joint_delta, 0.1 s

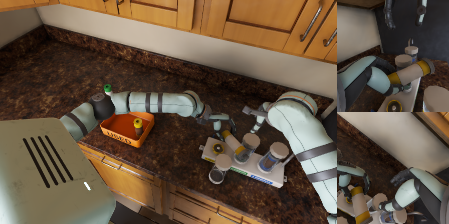R joints 93 83 -62 103 112 -87 75, 535 -287 282, 0 15 -99, 100 -4 -1, 54, tips 13 6 105, 18 72 105, 3 73 105. L joints 91 17 -68 66 104 -40 46, 531 -225 167, -29 -57 -77, -80 58 -13, 27, tips 13 -19 104, 19 -58 105, 3 -59 105. Torso joints 274. Base. Camera 78 -210 777, 57 29 -77, 46 -89 1

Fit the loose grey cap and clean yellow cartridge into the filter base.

R499493496545478518568501t500500500i500501500m500500500 L513590442615432575690485t503470488i498521493m501511496 T499 B500500500
